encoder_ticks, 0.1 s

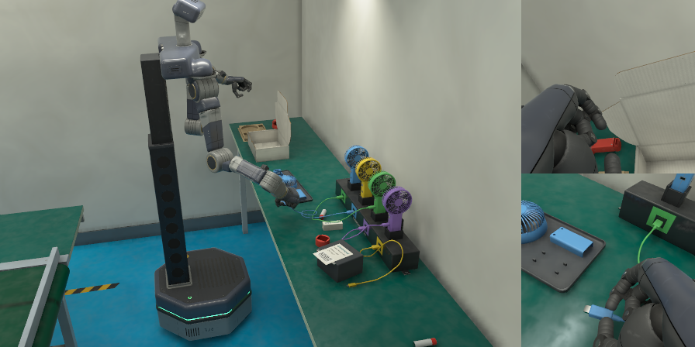R joints 69 24 -12 63 47 -96 -63, 354 -435 50, -11 42 -90, 97 25 -1, 1, tips 18 35 106, 19 58 108, 6 43 64, -10 41 57, -21 40 52. L joints 10 -3 51 137 48 -89 -15, 351 349 305, 44 -16 -89, -87 -34 -36, 17, tips 17 -25 106, 17 -70 108, 6 -44 74, -10 -41 66, -21 -39 60. Torso joints 694. Base. Camera -84 -2174 1051, 17 89 -43, 98 -21 -4
2835,2317,1914,2763,2588,952,1327,1,18,35,106,19,58,108,6,43,64,-10,41,57,-21,40,52,2165,2015,2629,3610,2596,1033,1876,17,17,-25,106,17,-70,108,6,-44,74,-10,-41,66,-21,-39,60,694,0,0,2048

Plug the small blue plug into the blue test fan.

2835,2318,1914,2767,2589,947,1331,0,19,40,104,20,53,105,6,44,63,-10,41,57,-21,40,52,2165,2014,2630,3610,2597,1034,1876,17,17,-25,106,17,-70,108,6,-44,74,-10,-40,66,-21,-39,60,694,0,0,2048
